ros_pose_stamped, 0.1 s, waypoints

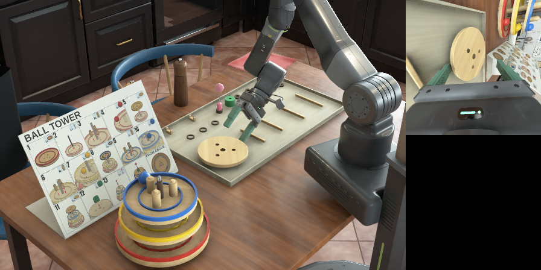R 394 234 66, -28 77 -58, -20 54 82, 110. Base. Camera -1067 1063 1152, 75 -37 -55, -44 -90 -1
pose: {position: {x: 0.3942, y: 0.2338, z: 0.0662}, orientation: {x: 0.158, y: -0.874, z: -0.452, w: 0.080}}
gripper: {position: 0.1098}
base: {forward: 0.0000, left: 0.0000, turn_left: 0.000}

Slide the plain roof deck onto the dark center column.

pose: {position: {x: 0.3924, y: 0.2398, z: 0.0656}, orientation: {x: 0.158, y: -0.872, z: -0.456, w: 0.082}}
gripper: {position: 0.1100}
base: {forward: 0.0000, left: -0.0001, turn_left: 0.000}
